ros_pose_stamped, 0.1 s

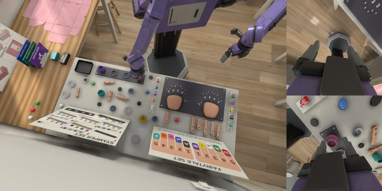R 386 -323 65, 0 0 -100, 78 -62 0, 58. L 399 228 165, 0 0 -100, 13 -99 0, 94. Base. Camera 793 -324 984, -29 2 -96, 14 99 -3
right_pose: {position: {x: 0.3856, y: -0.3230, z: 0.0648}, orientation: {x: 0.901, y: 0.434, z: 0.002, w: 0.000}}
right_gripper: {position: 0.0582}
left_pose: {position: {x: 0.3988, y: 0.2281, z: 0.1654}, orientation: {x: 0.998, y: 0.066, z: 0.001, w: 0.002}}
left_gripper: {position: 0.0940}
base: {forward: 0.0000, left: 0.0000, turn_left: 0.000}

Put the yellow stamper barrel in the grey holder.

right_pose: {position: {x: 0.4474, y: -0.3242, z: 0.0777}, orientation: {x: 0.949, y: 0.316, z: -0.002, w: 0.002}}
left_pose: {position: {x: 0.3997, y: 0.2278, z: 0.1653}, orientation: {x: 0.998, y: 0.066, z: 0.001, w: 0.002}}
